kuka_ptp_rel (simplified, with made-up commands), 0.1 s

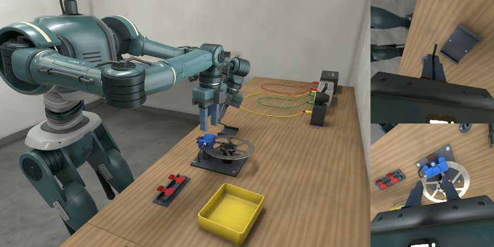R joints 85 12 -83 83 -96 95 93, 474 3 132, 0 0 -100, 38 93 0, 44. L joints 67 39 -68 85 -92 103 -39, 459 205 69, -30 -11 -95, 94 11 -31, 3. Torso joints 387. Base. Camera 658 -777 476, -29 87 -39, 95 32 0

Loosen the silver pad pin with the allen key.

R: PTP_REL {A1 -0.43, A2 0.14, A3 -0.01, A4 0.14, A5 -0.35, A6 -0.18, A7 5.46}
L: PTP_REL {A1 -0.35, A2 -0.48, A3 0.90, A4 -1.25, A5 3.05, A6 0.35, A7 1.85}
L: GRIP(0.0)
